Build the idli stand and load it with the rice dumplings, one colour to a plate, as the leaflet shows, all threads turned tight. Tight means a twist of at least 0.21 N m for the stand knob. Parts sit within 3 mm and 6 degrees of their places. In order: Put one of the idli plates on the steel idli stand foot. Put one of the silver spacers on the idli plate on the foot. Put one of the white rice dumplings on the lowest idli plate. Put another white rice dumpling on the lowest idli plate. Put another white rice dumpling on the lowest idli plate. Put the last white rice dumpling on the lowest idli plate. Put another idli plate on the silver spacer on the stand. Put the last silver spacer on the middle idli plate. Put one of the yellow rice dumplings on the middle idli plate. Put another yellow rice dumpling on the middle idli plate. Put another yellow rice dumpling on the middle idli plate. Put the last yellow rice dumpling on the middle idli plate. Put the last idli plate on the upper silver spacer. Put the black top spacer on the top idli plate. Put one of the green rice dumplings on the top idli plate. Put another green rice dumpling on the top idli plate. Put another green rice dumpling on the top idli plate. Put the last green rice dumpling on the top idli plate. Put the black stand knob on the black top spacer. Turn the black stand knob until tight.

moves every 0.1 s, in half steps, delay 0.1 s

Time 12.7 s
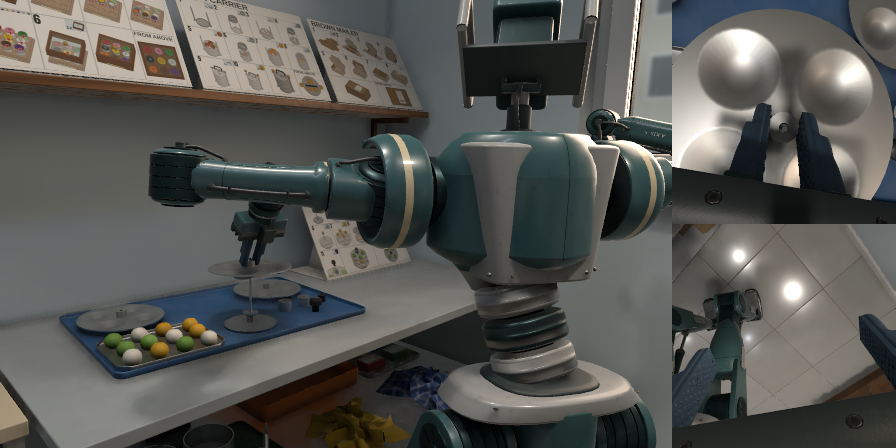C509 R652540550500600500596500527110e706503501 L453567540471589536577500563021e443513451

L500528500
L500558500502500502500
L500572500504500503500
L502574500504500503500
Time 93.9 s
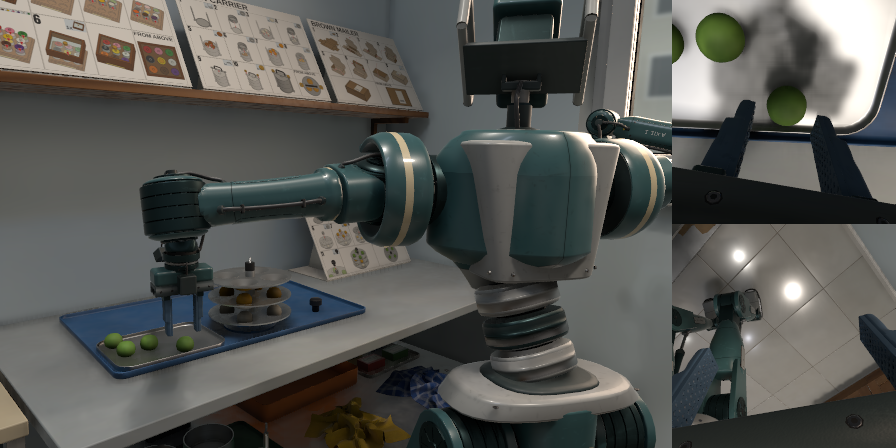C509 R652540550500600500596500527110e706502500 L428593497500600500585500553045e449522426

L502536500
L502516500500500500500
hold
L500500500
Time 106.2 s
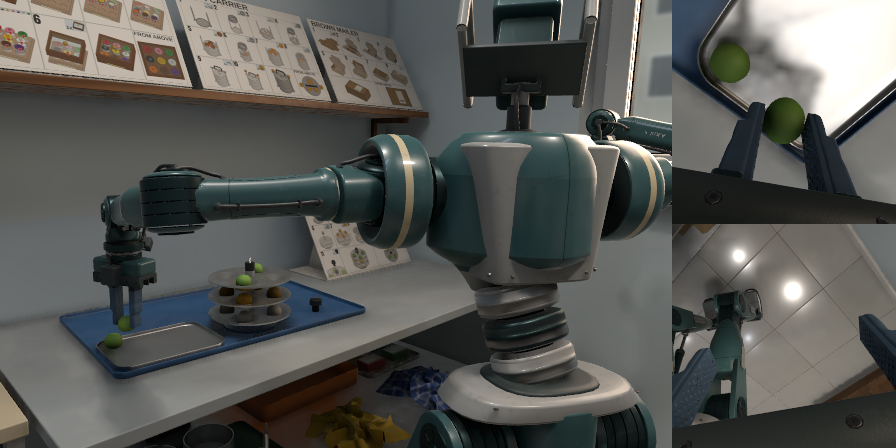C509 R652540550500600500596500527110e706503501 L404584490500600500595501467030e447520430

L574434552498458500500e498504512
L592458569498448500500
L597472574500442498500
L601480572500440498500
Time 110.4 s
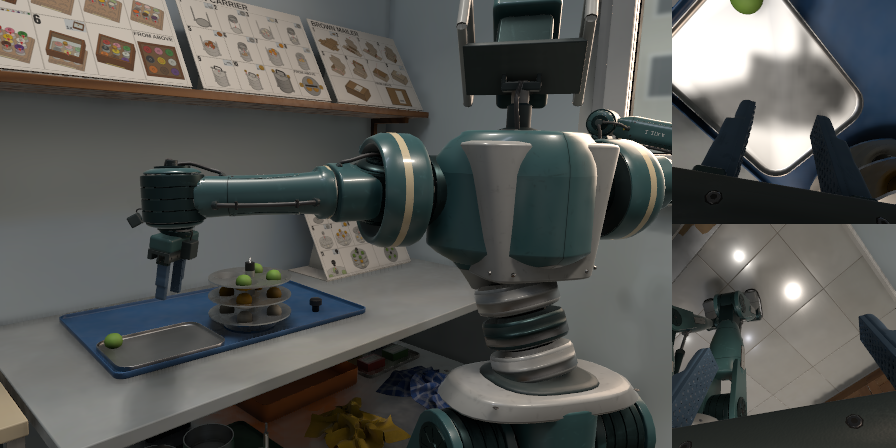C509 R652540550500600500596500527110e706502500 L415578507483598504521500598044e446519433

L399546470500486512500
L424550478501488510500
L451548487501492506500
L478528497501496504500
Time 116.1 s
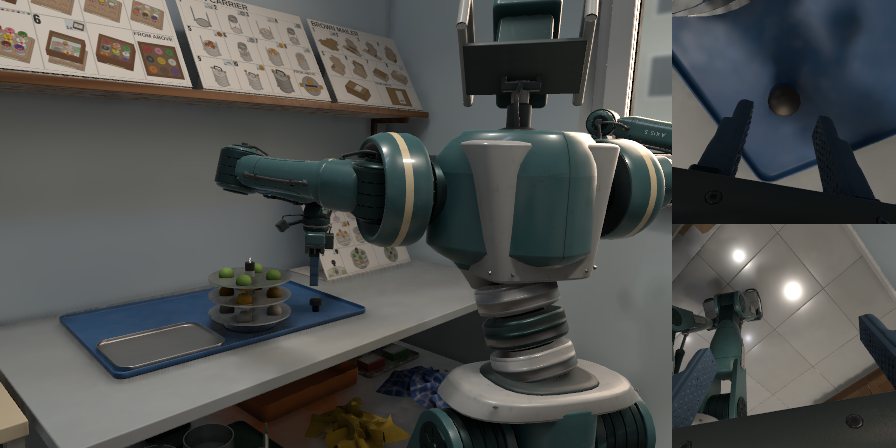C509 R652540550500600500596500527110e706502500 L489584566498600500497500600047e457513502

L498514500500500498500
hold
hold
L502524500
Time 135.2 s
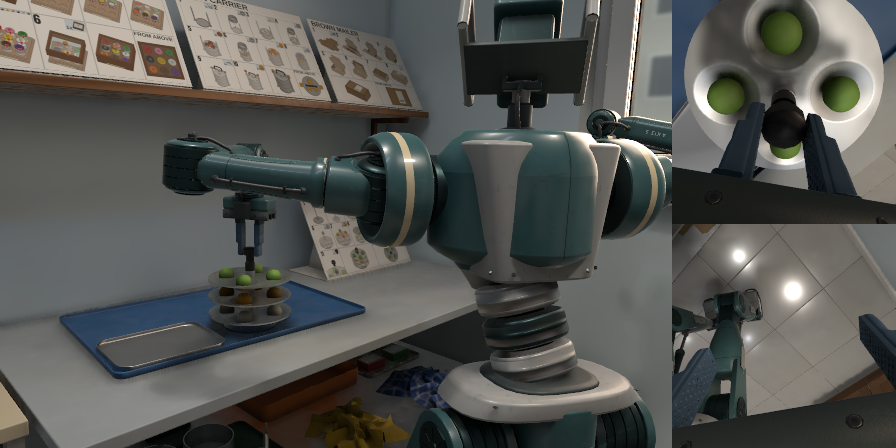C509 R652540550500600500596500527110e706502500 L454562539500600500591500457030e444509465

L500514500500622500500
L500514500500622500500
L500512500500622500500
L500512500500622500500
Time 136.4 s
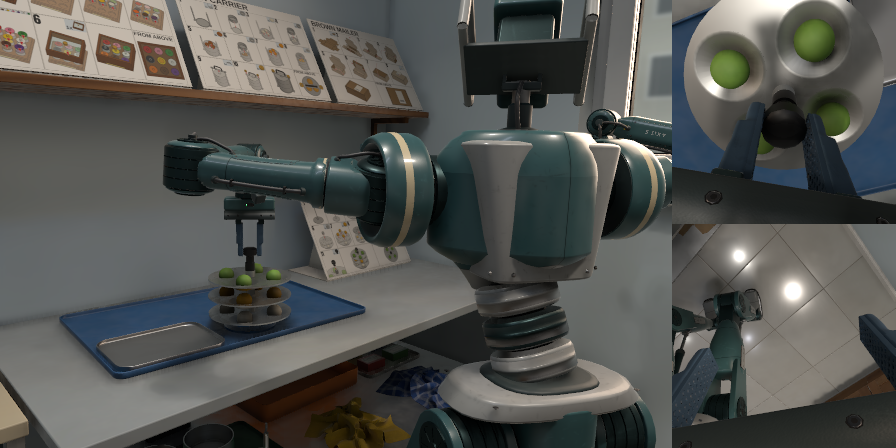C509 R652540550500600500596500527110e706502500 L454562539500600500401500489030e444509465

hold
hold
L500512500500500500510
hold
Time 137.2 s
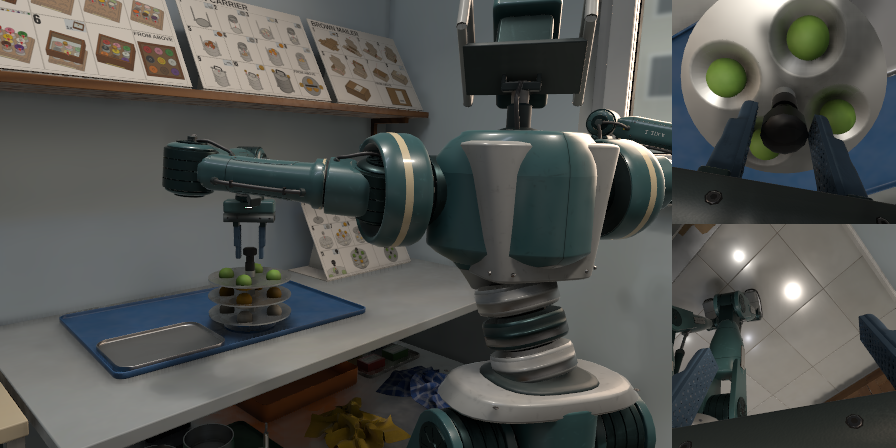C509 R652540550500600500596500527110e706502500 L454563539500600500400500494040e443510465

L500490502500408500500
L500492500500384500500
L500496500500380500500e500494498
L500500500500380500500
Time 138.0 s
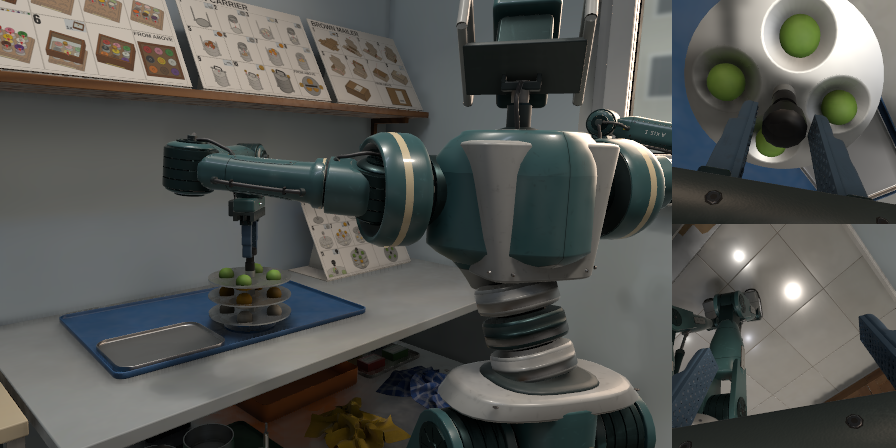C509 R652540550500600500596500527110e706502500 L454562539500600500505500400040e444510465

L500500500500380500500
L500500500500382500500
L500502500500382500500
L500500500500380500500e500494498
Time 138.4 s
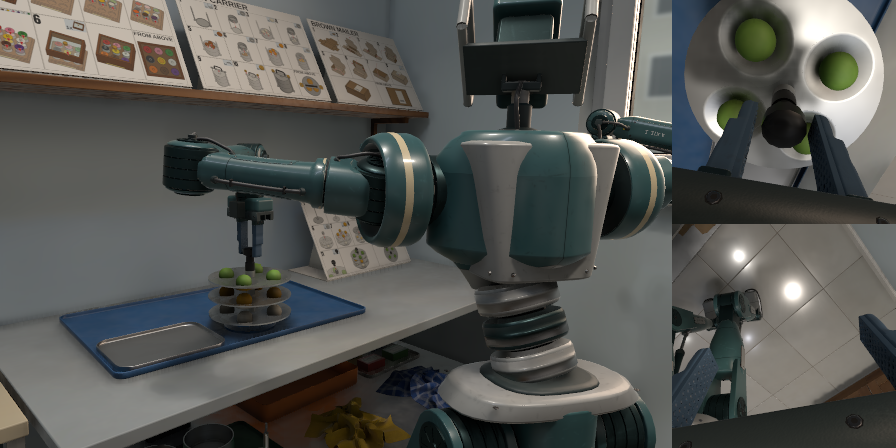C509 R652540550500600500596500527110e706502500 L454562539500600500580500440040e444509465

L500500500500380500500
L500500500500380500500
L500500500500380500500
L500500500500380500500
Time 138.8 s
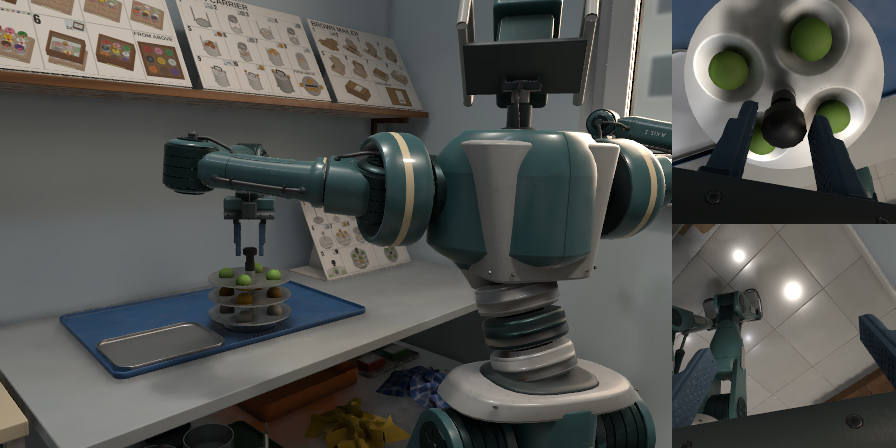C509 R652540550500600500596500527110e706502500 L454562539500600500599500514040e444509465

L500500500500380500500e501492496
L500500500500380500500
L500500500500382500500
L500500500500382500500
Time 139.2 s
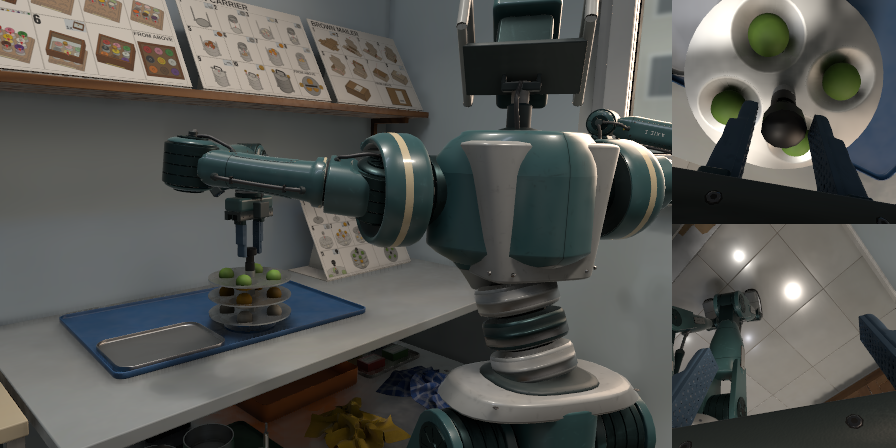C509 R652540550500600500596500527110e706502500 L454562539500600500552500586040e444508465

L500500500500380500500
L500500500498380500500
L500500500498380500500e501492504
L500500500500380500500
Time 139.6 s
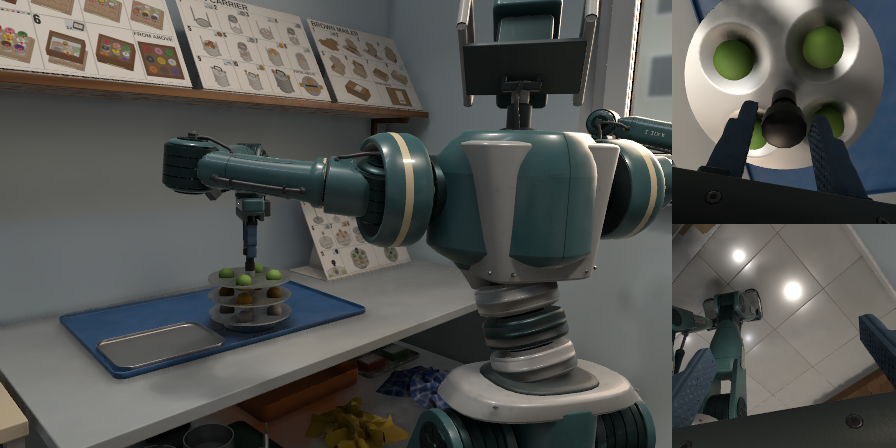C509 R652540550500600500596500527110e706502500 L454562539500600500467500594040e444509465

L500500500500388500460
L500502500500430500500
L500500500500474500500
hold
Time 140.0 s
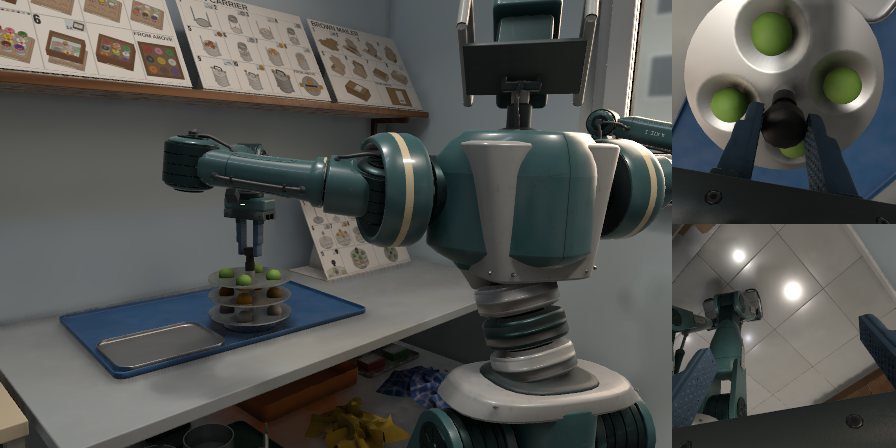C509 R652540550500600500596500527110e706502500 L454562539500600500411500546031e444508465

hold
hold
L500508500500550500500
L500514500500600500500
L500514500500620500500e500500500
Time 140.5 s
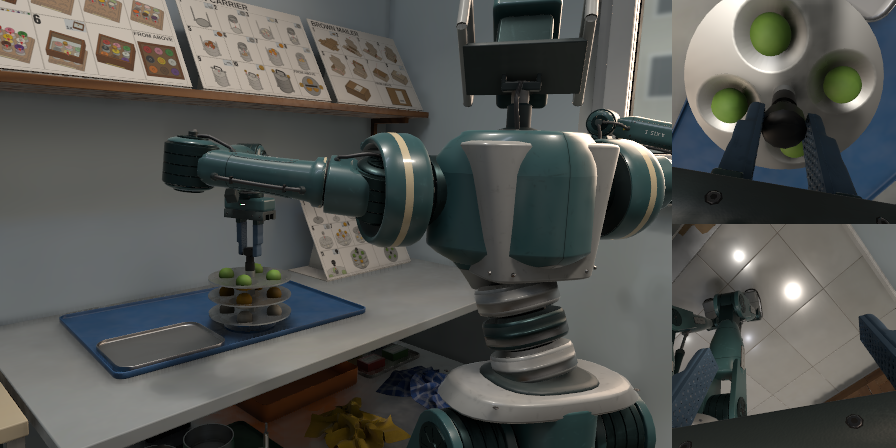C509 R652540550500600500596500527110e706502500 L454562539500600500418500557030e444508465

L500514500500620500500e500500500
L500514500500622500500e500502500
L500514500500622500500e500502500
L500514500500622500500
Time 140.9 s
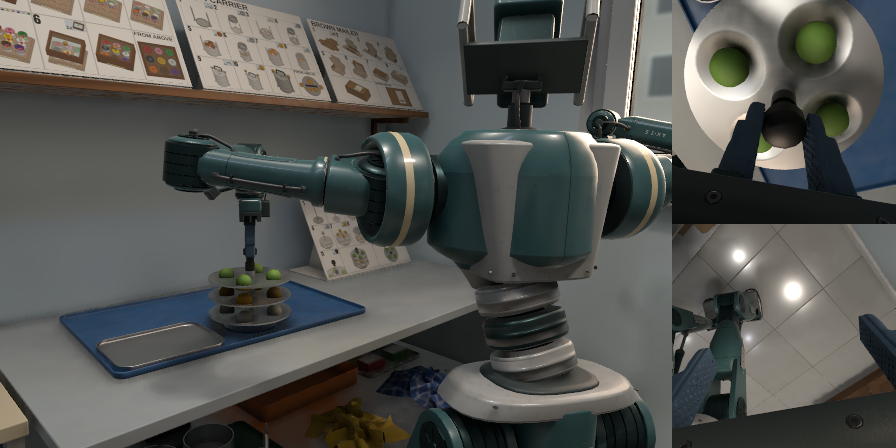C509 R652540550500600500596500527110e706502500 L454562539500600500491500600030e444508465

L500514500500620500500
L500514500500620500500
L500514500500622500500
L500514500500622500500
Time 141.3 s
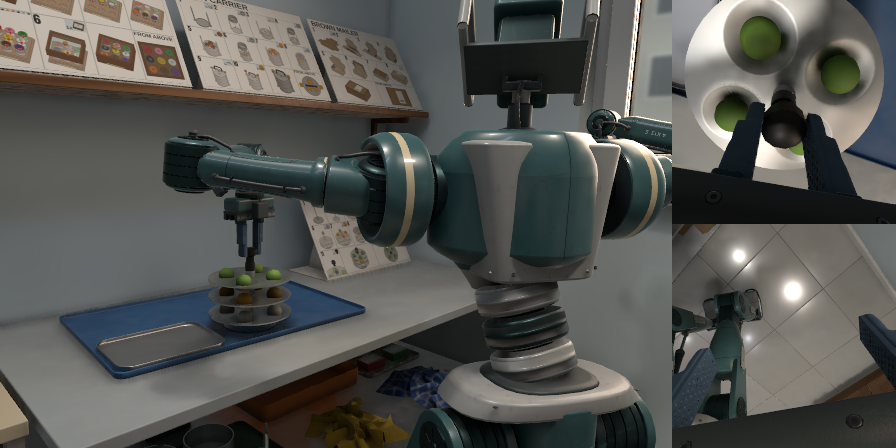C509 R652540550500600500596500527110e706502500 L454562539500600500571500570030e444509465

L500514500500622500500e500502500
L500514500500622500500e500496498
L500514500500622500500
L500514500500622500500
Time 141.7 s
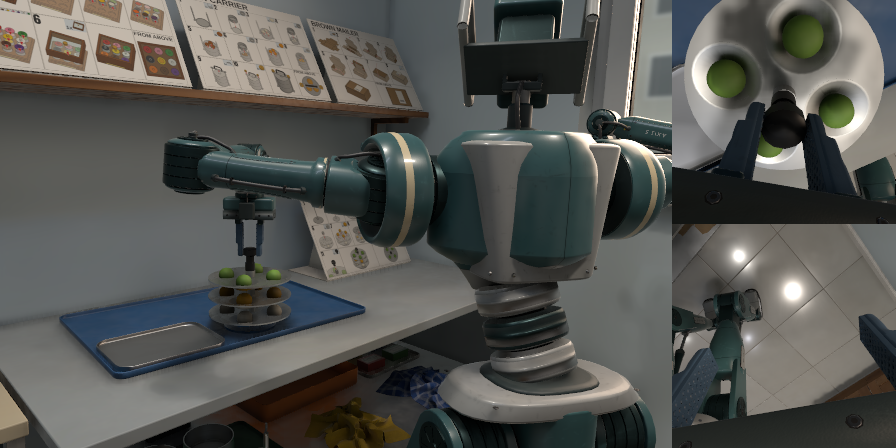C509 R652540550500600500596500527110e706502500 L454562539500600500599500489030e444509465

L500514500500620500500
L500514500500620500500
L500514500500622500500
L500514500500622500500e500500500
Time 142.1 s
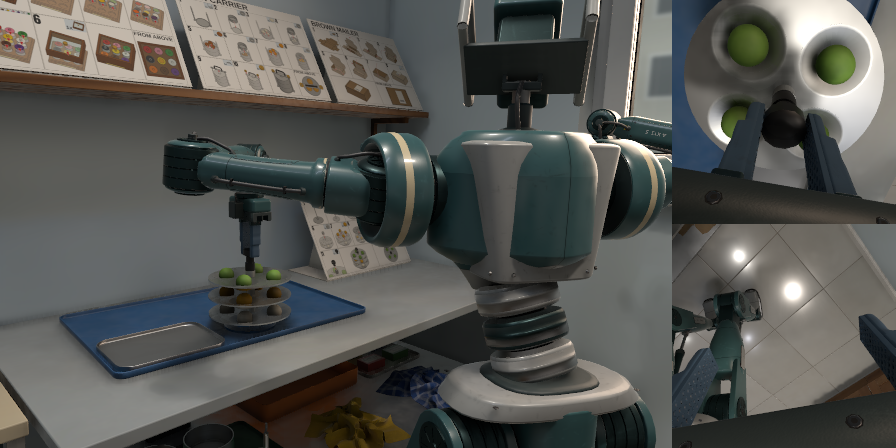C509 R652540550500600500596500527110e706502500 L454562539500600500555500416030e444509465

L500514500500622500500e500500500
L500514500500622500500
L500514500500620500500
L500514500500620500500
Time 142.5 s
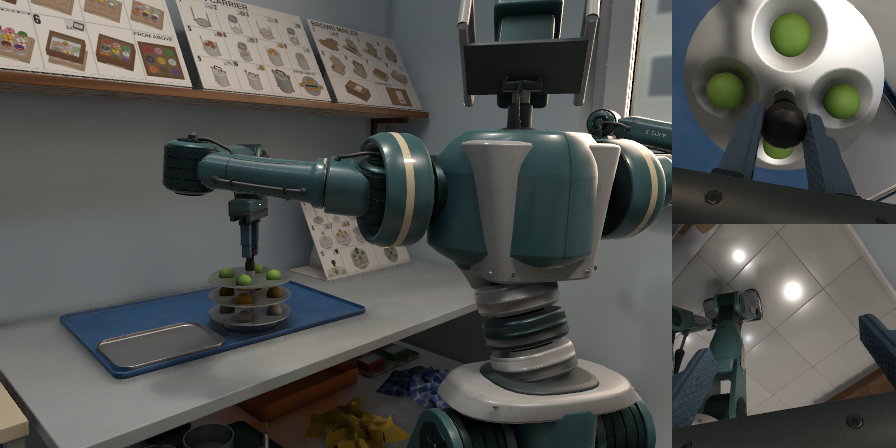C509 R652540550500600500596500527110e706502500 L454562539500600500480500402030e444510465

L500514500500622500500e500496498
L500512500500622500500
L500512500500614500500
L500512500500572500500
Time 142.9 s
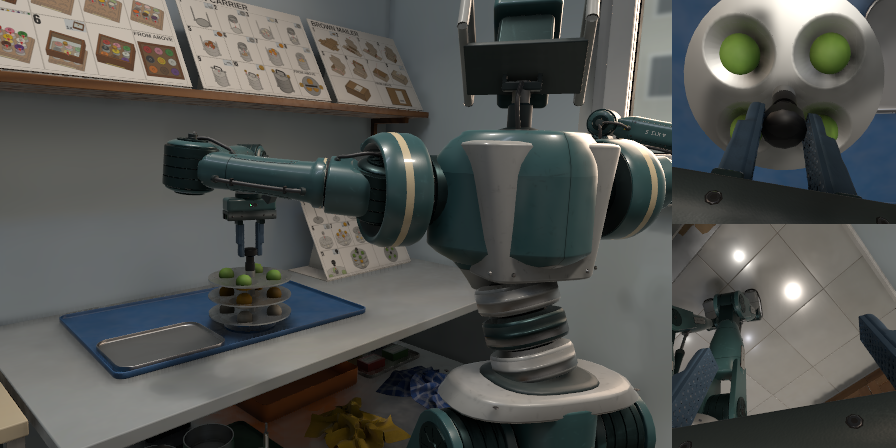C509 R652540550500600500596500527110e706502500 L454562539500600500407500463030e444509465

L500512500500528500500
hold
hold
L500512500500500500510
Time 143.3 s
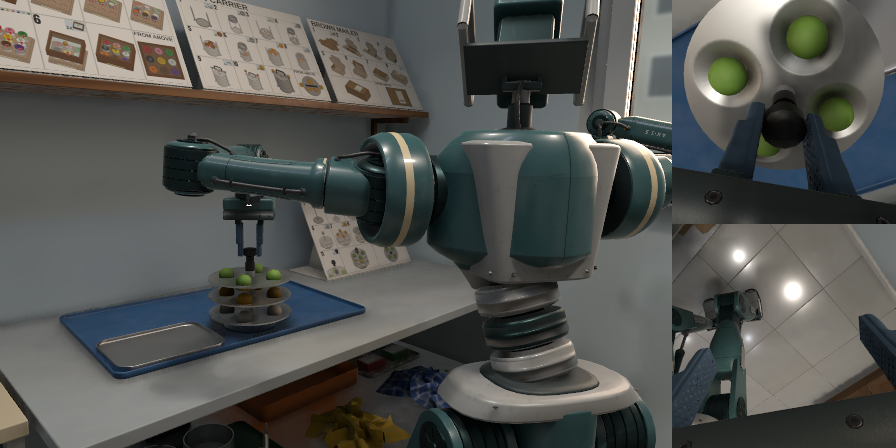C509 R652540550500600500596500527110e706502500 L454562539500600500400500495030e443510465

hold
hold
hold
L500498500500494500500
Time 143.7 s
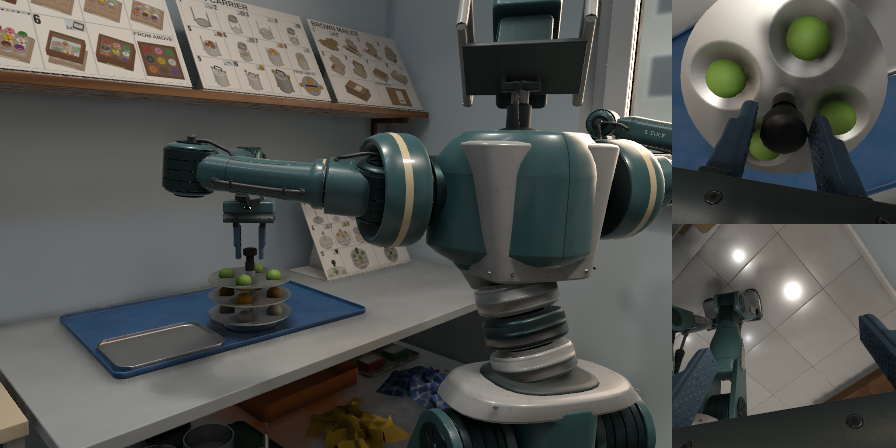C509 R652540550500600500596500527110e706502500 L454564539500600500400500495040e443510465

L500494500500456500500
L500490500500416500500
L500492500500396500500
L500496500500392500500
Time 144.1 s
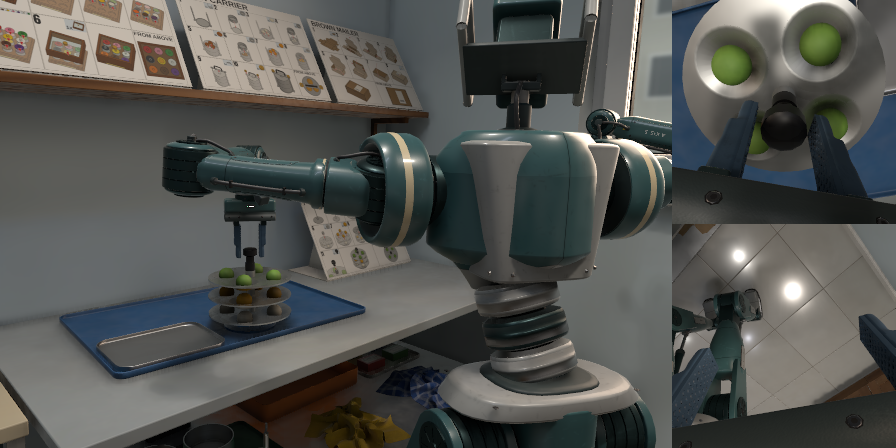C509 R652540550500600500596500527110e706502500 L454563539500600500404500473040e443510465

L500500500498392500500e501492504
L500502500498392500500
L500500500500394500500
L500500500500394500500
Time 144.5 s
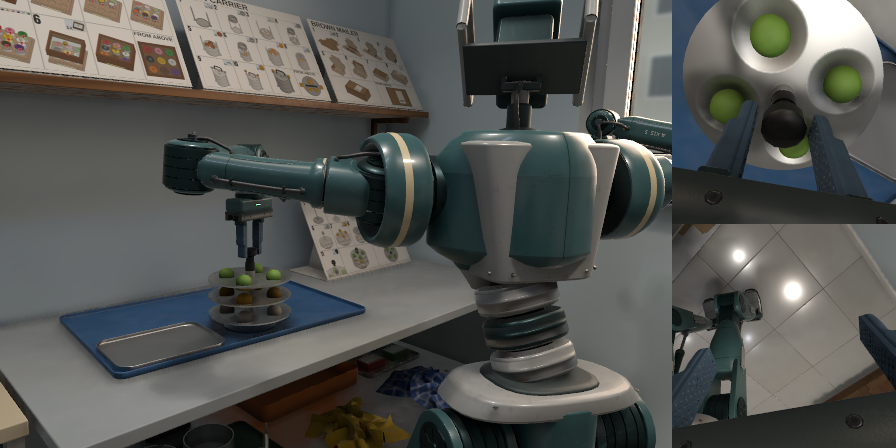C509 R652540550500600500596500527110e706502500 L454562539500600500461500408040e444509465

L500500500500392500500
L500500500500392500500
L500500500500392500500e500494498
L500500500500392500500
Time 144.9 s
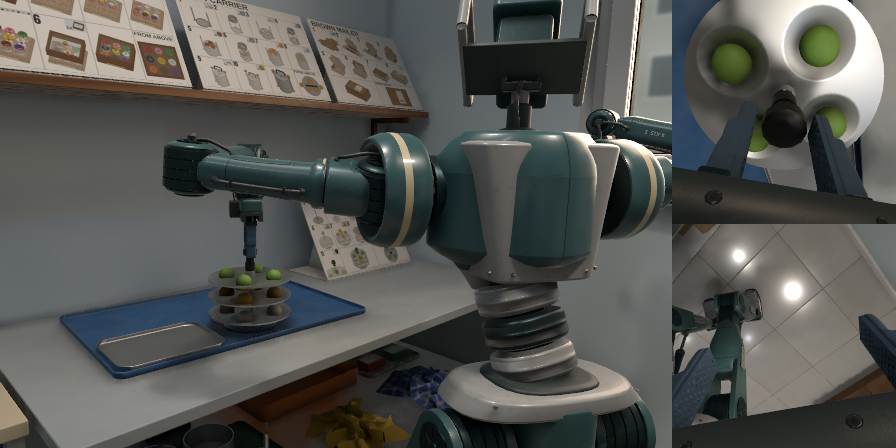C509 R652540550500600500596500527110e706502500 L454562539500600500538500407040e444510465

L500500500500394500500
L500502500500392500500
L500500500500392500500
L500500500500394500500e500496498
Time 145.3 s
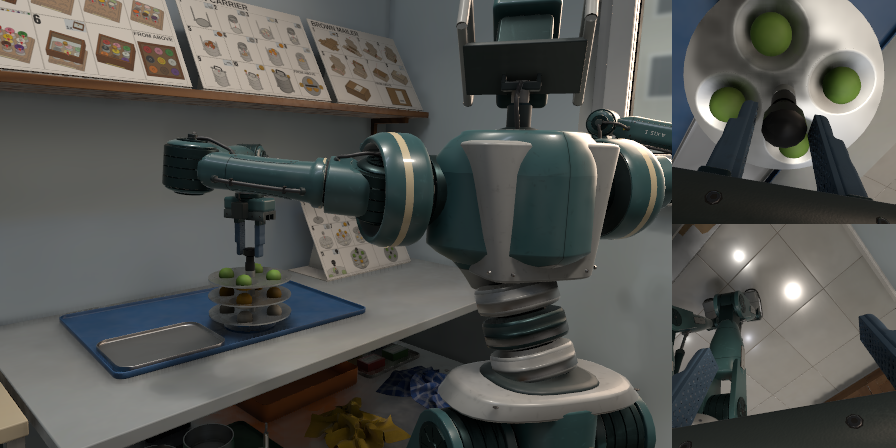C509 R652540550500600500596500527110e706502500 L454562539500600500593500462040e444509465

L500500500500392500500
L500500500500400500460
L500500500500436500500
hold
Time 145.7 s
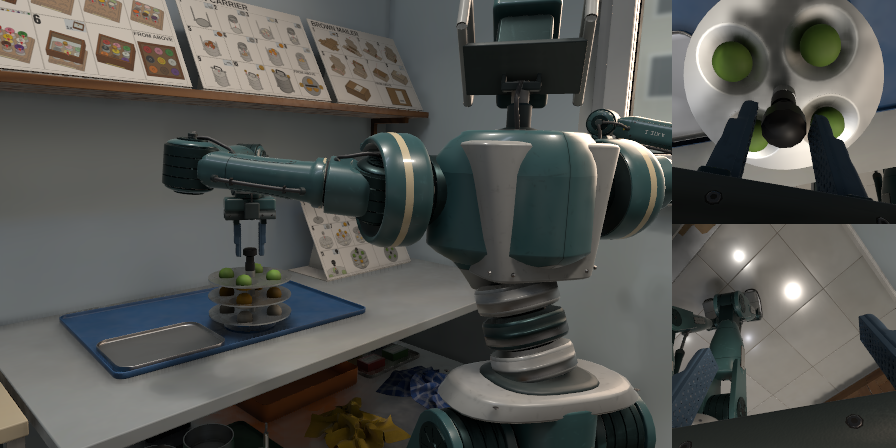C509 R652540550500600500596500527110e706502500 L454562539500600500592500538040e444509465

hold
hold
hold
L500508500500544500500
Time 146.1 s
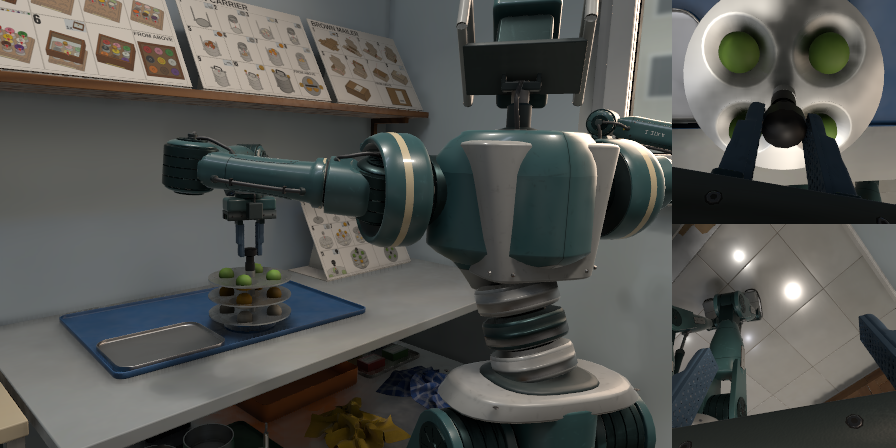C509 R652540550500600500596500527110e706502500 L454562539500600500588500547030e444509465

L500514500500586500500e500500500
L500514500500604500500e500500500
L500514500500608500500
L500514500500608502500
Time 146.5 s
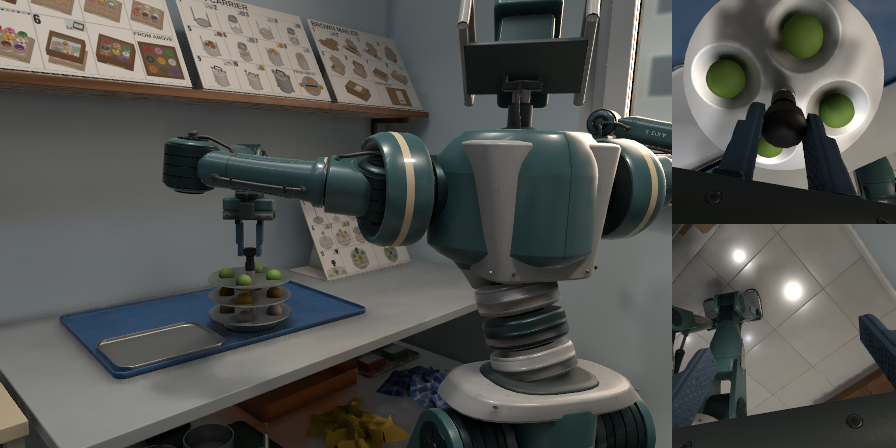C509 R652540550500600500596500527110e706502500 L454562539500600500600500500030e444509465

L500514500500608502500
L500514500500608500500e500502500
L500514500498608500500e500498500
L500514500498608500500
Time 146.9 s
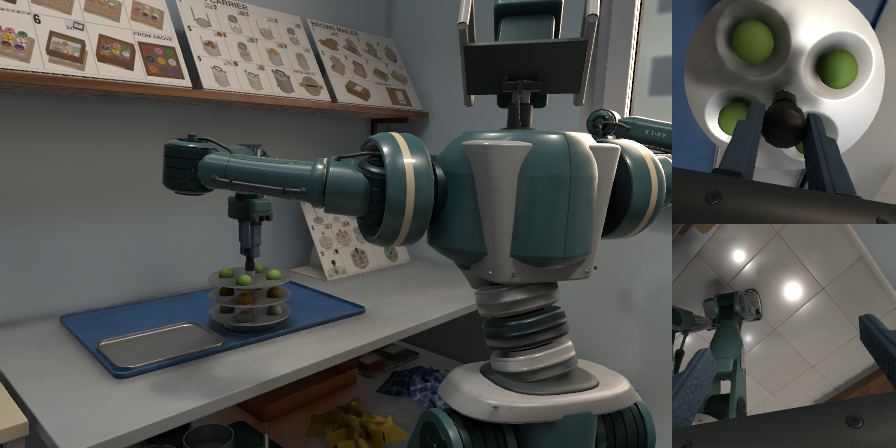C509 R652540550500600500596500527110e706502500 L454562539500600500563500422030e444509465

L500514500498608500500
L500514500500608500500
L500514500500608500500
L500514500500608500500e500498498
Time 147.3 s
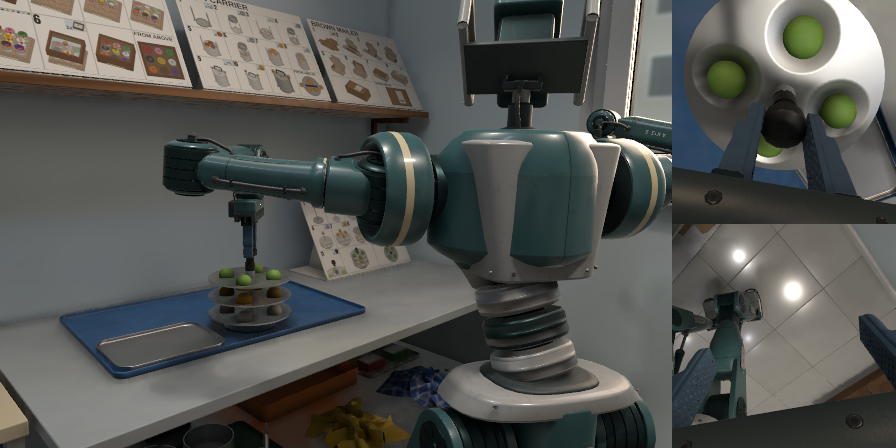C509 R652540550500600500596500527110e706502500 L454562539500600500499500400030e443510465

L500514500500608500500
L500514500498608500500
L500514500498602500500
L500514500500566500500
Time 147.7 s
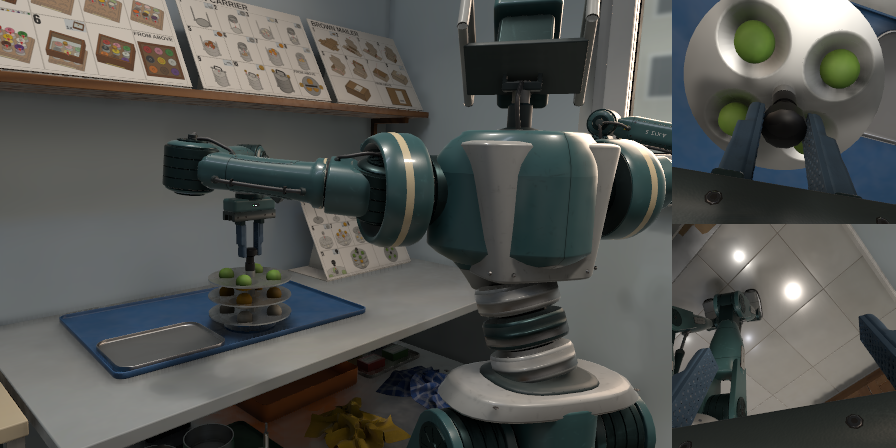C509 R652540550500600500596500527110e706502500 L454562539500600500423500436030e444509465

L500514500500528500500
hold
hold
L500512500498504500514
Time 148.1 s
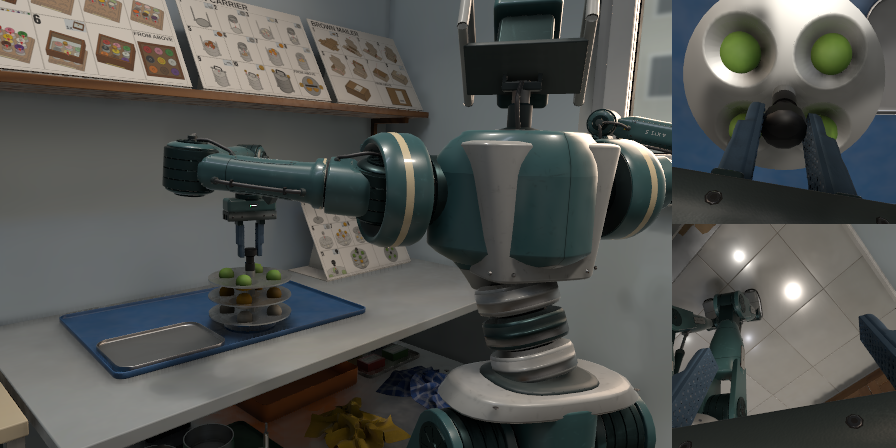C509 R652540550500600500596500527110e706502500 L454562539500600501413500452031e443510465

hold
hold
hold
L502494498500500500540
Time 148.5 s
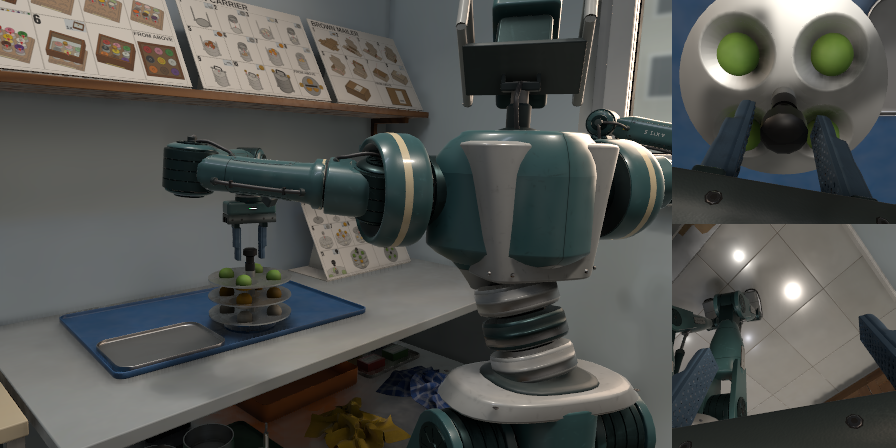C509 R652540550500600500596500527110e706502500 L454564539500600500412500453045e443510465

L502466498500500500540
L504436497500500500540
L522420485500500500540
L546422472500500500539
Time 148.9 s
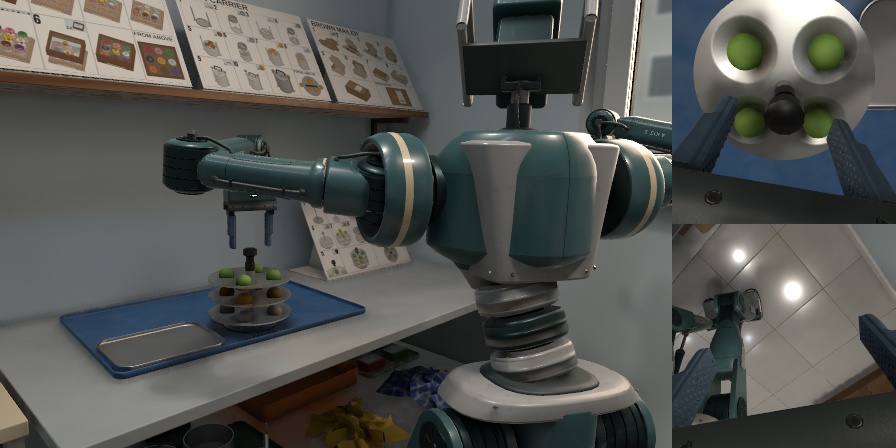C509 R652540550500600500596500527110e706502500 L455555539500600500412500453076e444509465

L571446455e501482480
L584472443
L580486446
L566492456
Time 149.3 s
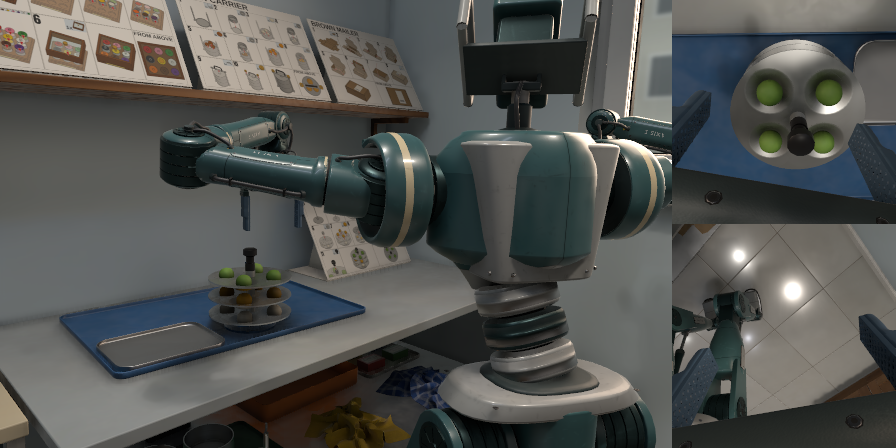C509 R652540550500600500596500527110e706502500 L470544529500600500412500453110e444506461

L538498475
L513502492
L502502500
hold
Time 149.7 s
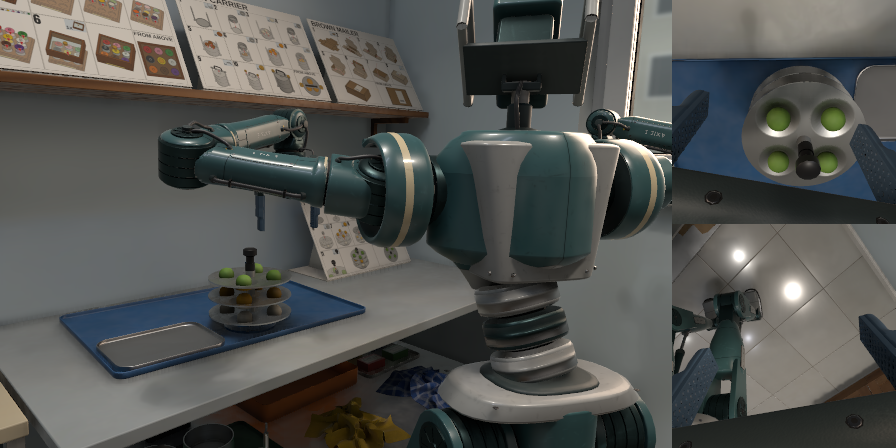C509 R652540550500600500596500527110e706502500 L477544524500600500412500453110e444506460

hold
L500500500
hold
hold
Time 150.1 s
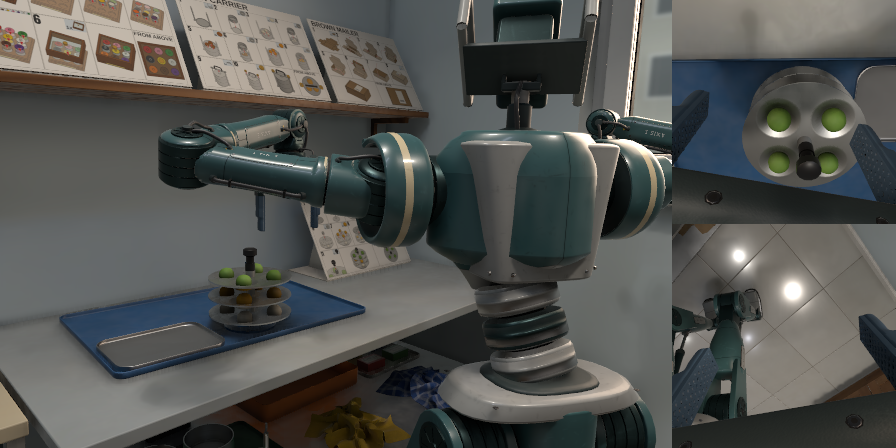C509 R652540550500600500596500527110e706502500 L477544524500600500412500453110e444506460

hold
hold
hold
hold
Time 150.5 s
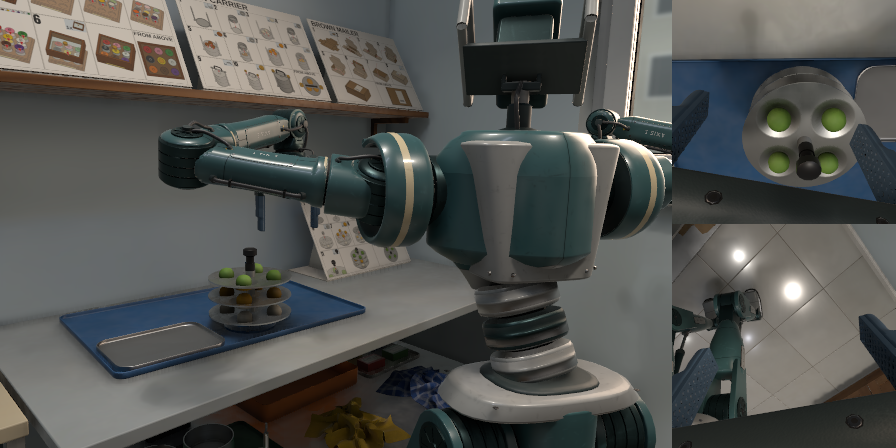C509 R652540550500600500596500527110e706502500 L477544524500600500412500453110e444506460

done
